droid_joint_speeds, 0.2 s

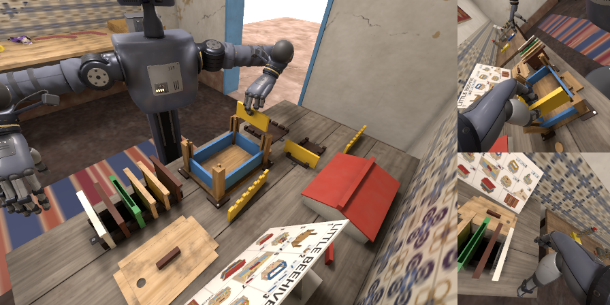R joints 1 87 18 120 78 -76 30, 456 -406 223, 0 0 -100, 100 0 0, 96, tips 15 -12 123, 21 106 124, 4 106 125, -13 107 122, -28 104 102. L joints 72 78 -53 124 116 -75 -27, 383 239 225, 0 -1 -100, -27 96 -1, 6, tips 15 -37 124, 24 -57 125, 6 -58 125, -10 -42 56, -22 -42 51. Torso joints 632. Base. Camera 932 -188 635, -63 38 -67, 49 87 4

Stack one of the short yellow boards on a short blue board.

[0.00, 0.01, -0.01, -0.01, 0.00, 0.01, 0.00, 0.00, 0.000, 0.000, 0.000, 0.000, 0.000, 0.000, 0.000, 0.000, 0.000, 0.000, 0.000, 0.000, 0.000, 0.000, 0.000, -0.17, 0.16, -0.03, 0.03, 0.05, 0.26, -0.18, 1.00, 0.000, 0.000, 0.000, 0.000, 0.000, 0.000, 0.000, 0.000, 0.000, 0.000, 0.000, 0.000, 0.000, 0.000, 0.000, 0.000, 0.000, 0.000, 0.00]
